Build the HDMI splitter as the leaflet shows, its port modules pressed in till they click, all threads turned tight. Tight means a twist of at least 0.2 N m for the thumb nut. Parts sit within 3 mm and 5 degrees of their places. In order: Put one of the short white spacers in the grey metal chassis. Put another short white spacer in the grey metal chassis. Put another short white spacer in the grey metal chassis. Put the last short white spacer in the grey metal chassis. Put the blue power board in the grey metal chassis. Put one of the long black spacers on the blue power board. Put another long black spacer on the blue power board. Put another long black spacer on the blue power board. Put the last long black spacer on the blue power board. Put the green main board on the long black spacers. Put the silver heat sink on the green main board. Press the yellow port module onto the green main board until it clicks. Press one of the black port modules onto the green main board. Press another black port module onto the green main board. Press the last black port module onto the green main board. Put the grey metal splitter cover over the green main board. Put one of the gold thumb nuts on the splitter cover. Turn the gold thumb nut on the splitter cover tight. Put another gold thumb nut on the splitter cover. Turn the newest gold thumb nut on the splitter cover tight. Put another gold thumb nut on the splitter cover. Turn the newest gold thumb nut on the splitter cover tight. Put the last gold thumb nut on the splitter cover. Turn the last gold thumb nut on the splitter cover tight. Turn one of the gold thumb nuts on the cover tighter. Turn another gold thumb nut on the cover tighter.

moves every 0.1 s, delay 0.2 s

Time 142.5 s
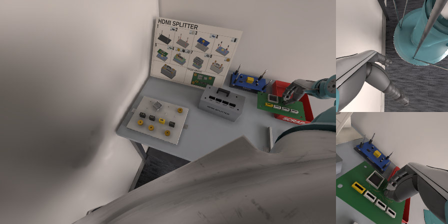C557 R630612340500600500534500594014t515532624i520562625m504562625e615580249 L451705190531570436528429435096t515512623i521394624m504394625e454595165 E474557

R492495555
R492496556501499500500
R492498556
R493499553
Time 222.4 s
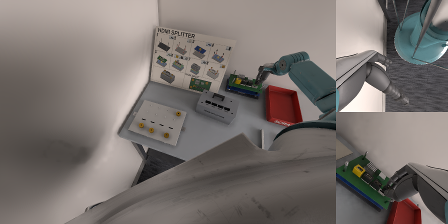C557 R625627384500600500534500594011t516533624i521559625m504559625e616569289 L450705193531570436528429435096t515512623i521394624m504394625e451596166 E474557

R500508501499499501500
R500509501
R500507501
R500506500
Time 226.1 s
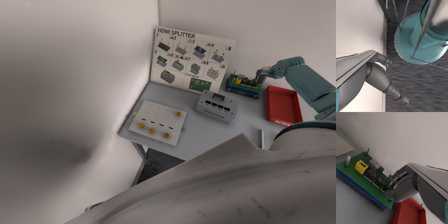C557 R625633384499600500533501594014t516532624i522562626m504562626e614570290 L450705193531570436528429435096t515512623i521394624m504394625e451596166 E474557

Rt500497501i500503500m500503500
Ri500500501
R500495501m500499500
R500486500
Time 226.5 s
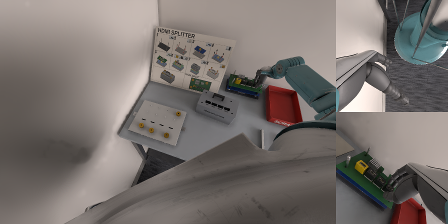C557 R625633384499600499533501594025t516527624i521567625m504567625e614570290 L450705193531570436528429435096t515512623i521394624m504394625e451596166 E474557

R495476497
R485470493
R472473488500502500500
R460481483500503500500
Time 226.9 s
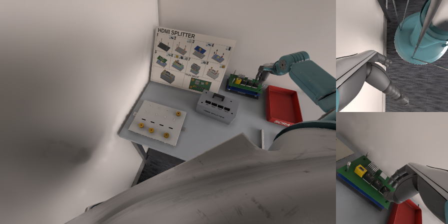C557 R623626383499600500533501594024t516527624i522566626m504566625e616568289 L450705193531570436528429435096t515512623i521394624m504394625e451596166 E474557

R453488480500503500500
R451492478500503500500
R450493478500503500500
R449494478499503500500
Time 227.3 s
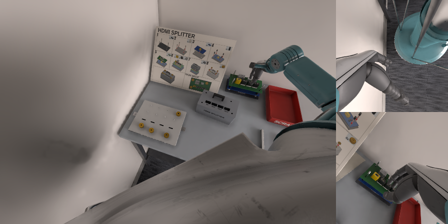C557 R607618376500600500537500593024t516527624i522566626m504566625e618568283 L450705193531570436528429435096t515512623i521394624m504394625e451596166 E474557

R449495478499503500500e494508503
R450495478
R453495479500502501500
R459495482500503501500
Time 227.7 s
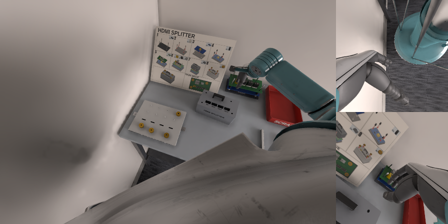C557 R588616367500600500540500591024t516527624i522566626m504566625e616573282 L450705193531570436528429435096t515512623i521394624m504394625e451596166 E474557

R468495486
R478496491499501500500
R487498495
hold
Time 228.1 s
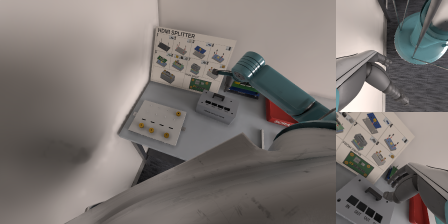C557 R570613359500600501544500590024t516527624i522566626m504566625e611577285 L450705193531570436528429435096t515512623i521394624m504394625e451596166 E474557

R499500499
hold
hold
R500510501
R501520501
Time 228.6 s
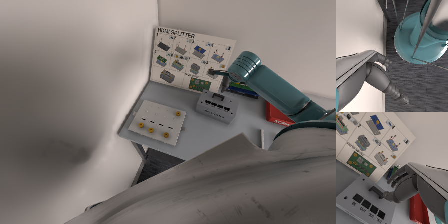C557 R567613358500600500544500590024t516527624i522566626m504566625e609579287 L450705193531570436528429435096t515512623i521394624m504394625e451596166 E474557

R501527500
R501529500e499505493
R500525500
R500518500
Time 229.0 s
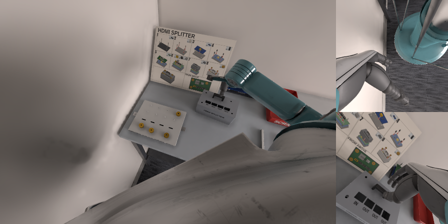C557 R568621358500600500544500590024t516527624i522566626m504566625e609581285 L450705193531570436528429435096t515512623i521394624m504394625e451596166 E474557

R500509500
hold
R500500500
hold
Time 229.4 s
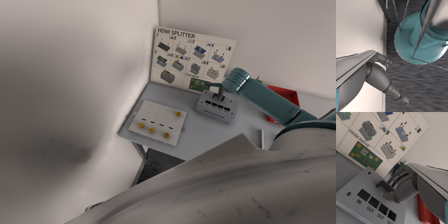C557 R568628359500600500544500590024t516527624i522566626m504566625e608582283 L450705193531570436528429435096t515512623i521394624m504394625e451596166 E474557

Rt500502500i500496499m500498500
Rt500504500i500493499m500496500
Rt499504500
Rt499504500m500496500
Rt500504500i500496500m500496500
Rt500504500m500496500
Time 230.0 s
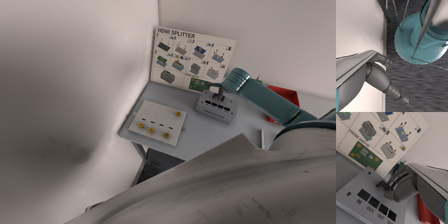C557 R568628358500600500544500590015t515531624i522560625m504562625e608582283 L450705193531570436528429435096t515512623i521394624m504394625e451596166 E474557

Rt500504500i500496500m500496500
Rt500499500i499501500m500496500
Rt500503499i499498499m500499500
Rt501511497i499494498m500498499
Rt502518494i499489496m500496497
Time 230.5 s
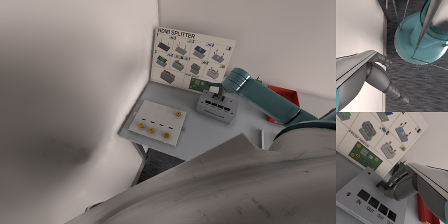C557 R568627359500600500544500590010t515533625i522558626m504558625e608582283 L450705193531570436528429435096t515512623i521394624m504394625e451596166 E474557

Rt502519493i499488496m500494497
R500499500t502519493i499487495
R501491500
R504480499i500487495
R512468498501499500500
R520461497500498500500
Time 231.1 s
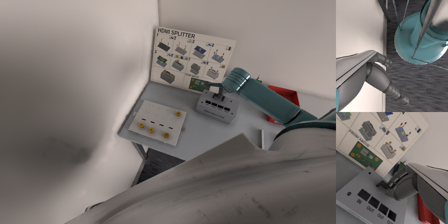C557 R568627358500600500544500590007t515536624i520557625m504558625e608582283 L450705193531570436528429435096t515512623i521394624m504394625e451596166 E474557

R530460503500497500500
R537465511
R540471519500498500500
R542477524500498500500
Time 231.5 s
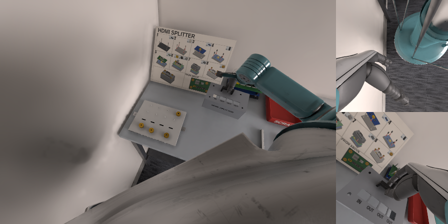C557 R574614358500600500542500591007t515535624i521557625m504558625e615574282 L450705193531570436528429435096t515512623i521394624m504394625e451596166 E474557

R542482528500498500500
R541485531500498499500e506483510
R540488534500498499500e504481515
R539491536500498500500e502480519
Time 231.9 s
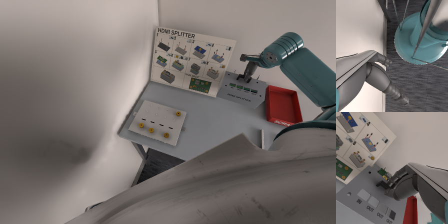C557 R591603366499600500539500592007t515535624i521557625m504558625e619568282 L450705193531570436528429435096t515512623i521394624m504394625e451596166 E474557

R536494538500498500500
R532497540501498500500
R524499539501498499500
R515501534
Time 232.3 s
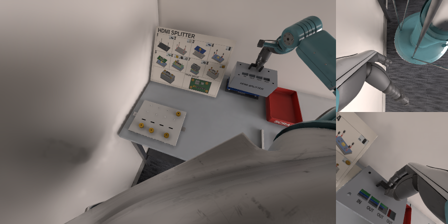C557 R609599383499600499536501593007t515535624i521557625m504558625e620559290 L450705193531570436528429435096t515512623i521394624m504394625e451596166 E474557

R506503524
R499506514500499500500
R497504506
hold
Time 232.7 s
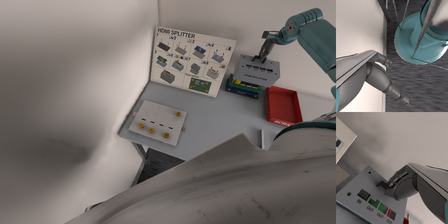C557 R617599396500600500534500594007t515535624i521557625m504558625e615555301 L450705192531570436528429435096t515512623i521394624m504394625e451596166 E474557

R499499500t501519493i499489496
hold
hold
hold
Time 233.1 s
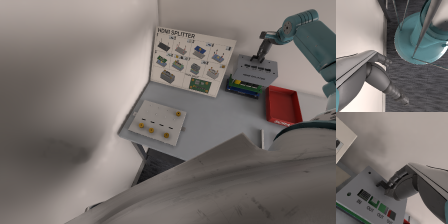C557 R616601398500600500533500594007t515535624i521557625m504558625e614556302 L450705193531570436528429435096t515512623i521394624m504394625e451596166 E474557

hold
hold
hold
R499506500496501500500
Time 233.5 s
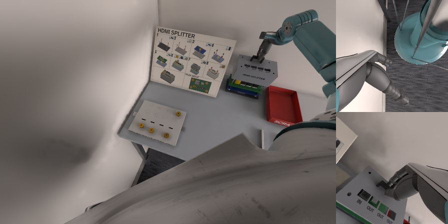C557 R616601398500600500533500594007t515535624i521557625m504558625e614556302 L450705193531570436528429435096t515512623i521394624m504394625e451596166 E474557

R499513501493502500500
R499520501
R499522501498500500500
R500519499
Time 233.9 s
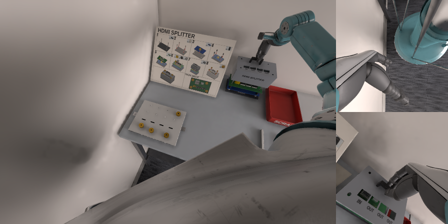C557 R616604398499600495535505594007t515535624i521557625m504558625e611557305 L450705193531570436528429435096t515512623i521394624m504394625e451596166 E474557

R500512499
R500506500
hold
hold
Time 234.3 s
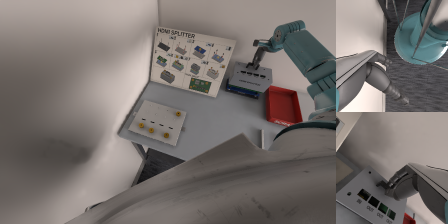C557 R616611398499600493535507594007t515535624i521557625m504558625e609561306 L450705193531570436528429435096t515512623i521394624m504394625e451596166 E474557

hold
hold
R500500500498500500500
R500501500
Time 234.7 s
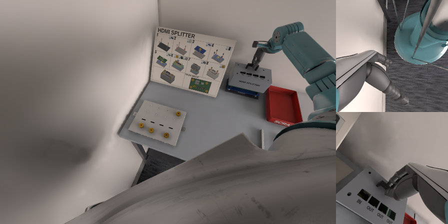C557 R616613398499600493535506594007t515535624i521557625m504558625e609561306 L450705193531570436528429435096t515512623i521394624m504394625e451596166 E474557

R500503500
R500504499
R500505499
R500505500
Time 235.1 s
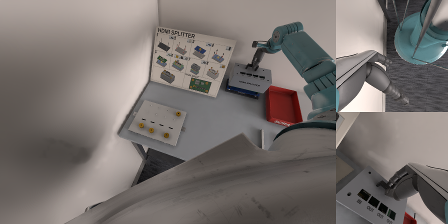C557 R616613398499600492535508593007t515535624i521557625m504558625e608561307 L450705192531570436528429435096t515512623i521394624m504394625e451596166 E474557

R500505500
R499505500
R500505500
R500505500
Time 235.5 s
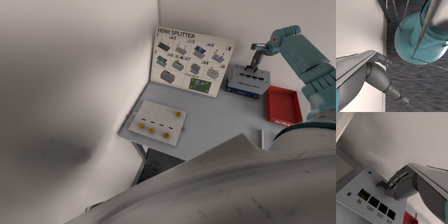C557 R616616398499600492535508593007t515535624i521557625m504558625e607562307 L450705193531570436528429435096t515512623i521394624m504394625e451596166 E474557

R500504500
R500504500
R500505500
R500505500
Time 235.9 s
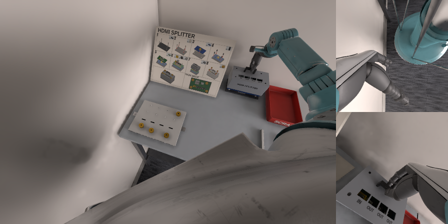C557 R616619398499600492535508593007t515535624i521557625m504558625e606563307 L450705193531570436528429435096t515512623i521394624m504394625e451596166 E474557

R499505499
R499504499
R500504500
R500504500
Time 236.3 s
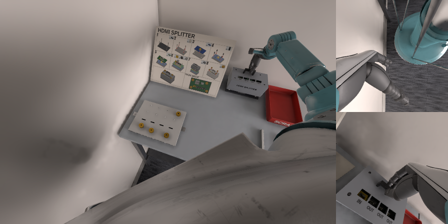C557 R616621398499600492535508593007t515535624i521557625m504558625e606564307 L450705193531570436528429435096t515512623i521394624m504394625e451596166 E474557

R500502500
hold
hold
hold
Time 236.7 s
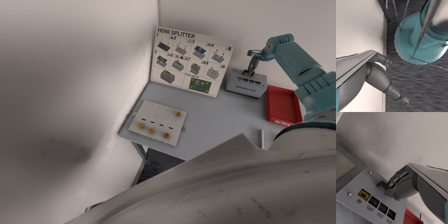C557 R616623398499600492535508593007t515535624i521557625m504558625e605565307 L450705193531570436528429435096t515512623i521394624m504394625e451596166 E474557

hold
Rt500519493
R500500500
R500502500
R500504500
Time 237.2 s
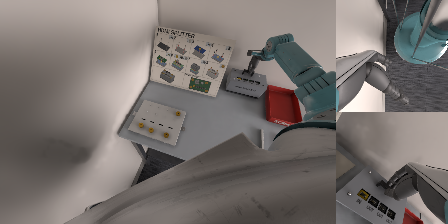C557 R616623398499600492535508593007t515535624i521557625m504558625e605565307 L450705193531570436528429435096t515512623i521394624m504394625e451596166 E474557

R499505500
hold
hold
R500502499
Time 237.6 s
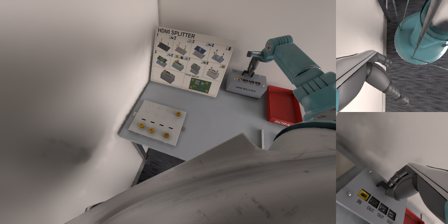C557 R616625399499600492535508593007t514535624i521557625m504558625e604566308 L450705193531570436528429435096t515512623i521394624m504394625e451596166 E474557

hold
R500499499
hold
hold
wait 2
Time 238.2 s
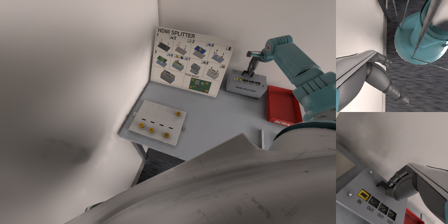C557 R616624398499600492535508593007t514536624i521557625m504558625e604566307 L450705193531570436528429435096t515512623i521394624m504394625e451596166 E474557

R500500500
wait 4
R500499499
R500497499
hold
R500497500
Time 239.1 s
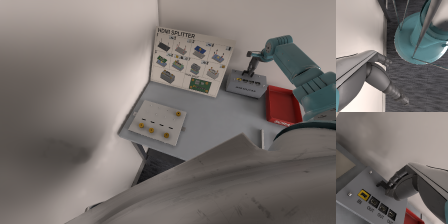C557 R616624398499600492535508593007t514536624i521557625m504558625e604566307 L450705193531570436528429435096t515512623i521394624m504394625e451596166 E474557

hold
hold
hold
hold
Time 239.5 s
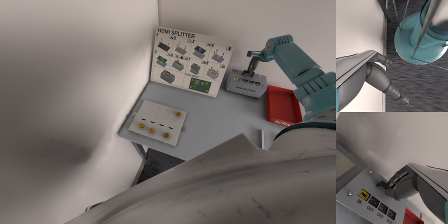C557 R616624398499600492535508593007t514535624i521557625m504558625e604565307 L450705193531570436528429435096t515512623i521394624m504394625e451596166 E474557

hold
R500498500500501500500
R500499500
R499501500
R499504500499500501500
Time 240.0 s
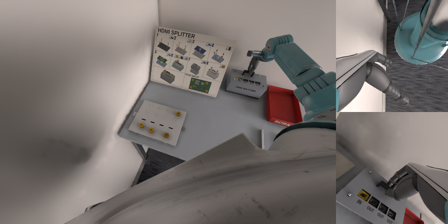C557 R616624398499600492535508593007t514535624i521557625m504558625e604565307 L450705193531570436528429435096t515512623i521394624m504394625e451596166 E474557

R500504500
hold
hold
R500501499t501514495i500491497m500495498
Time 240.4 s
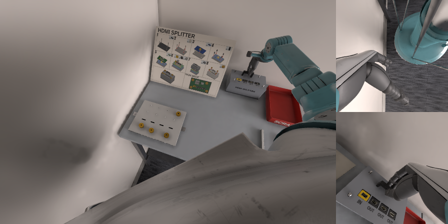C557 R616625399498600491536509593007t514535624i521557625m504558625e604566308 L450705193531570436528429435096t515512623i521394624m504394625e451596166 E474557

Rt500505499i500497499m500498499
Rt500499500i500501500m500501500
Rt500499500m500502500
Rt500499500i500502500m500502500
Rt500498500i500502500m500503500
Rt500495500i500506500m500505500
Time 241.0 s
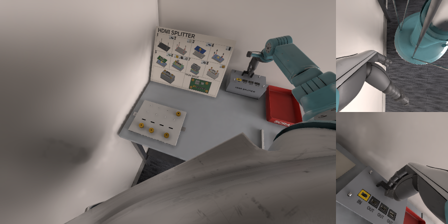C557 R616625398499600491536509593011t514533625i521558625m504559625e604566308 L450705193531570436528429435096t515512623i521394624m504394625e451596166 E474557

Rt501494500i500507500m500505500
Rt501496500i500505500
hold
R500499500
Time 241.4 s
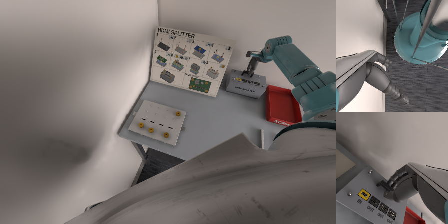C557 R616625398499600491536509593021t514528625i521565625m504564625e604566308 L450705193531570436528429435096t515512623i521394624m504394625e451596166 E474557

R500491500
R500484499
R498482494m501501500
R495486488
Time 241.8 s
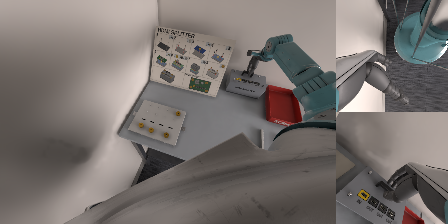C557 R616624398499600491535509593023t515528624i521566625m504565625e604565308 L450705193531570436528429435096t515512623i521394624m504394625e451596166 E474557

R495494486
R496502488500500500500
R497504493
hold
